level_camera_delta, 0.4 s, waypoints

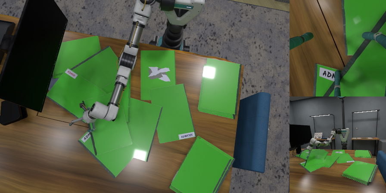R -397 1378 178, -54 83 -12, 79 55 26, 125, tips 0 -69 200, 60 34 200, -60 33 200. Base. Camera 1418, 1 97 25, 100 -1 0

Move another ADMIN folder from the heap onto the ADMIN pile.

R568502520499502503502t500500500i499500500m499503499 B500500500
